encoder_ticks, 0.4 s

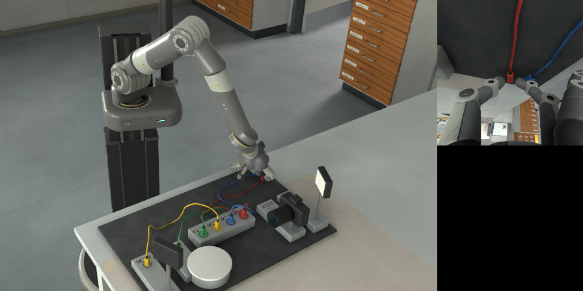R joints -33 45 14 113 -121 -30 -32, 329 461 42, -27 42 -87, -82 -57 -3, 21, tips 0 -23 176, 30 122 159, 0 21 178, -30 125 157. Torso joints 890. Base. Camera 1839 -154 1285, -79 23 -57, 25 97 4
1669,2554,2204,3339,669,1706,1682,21,0,-23,176,30,122,159,0,21,178,-30,125,157,890,0,0,2048

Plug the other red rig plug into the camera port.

1673,2570,2209,3336,674,1719,1663,21,0,-24,176,30,126,155,0,21,178,-30,125,157,890,0,0,2048
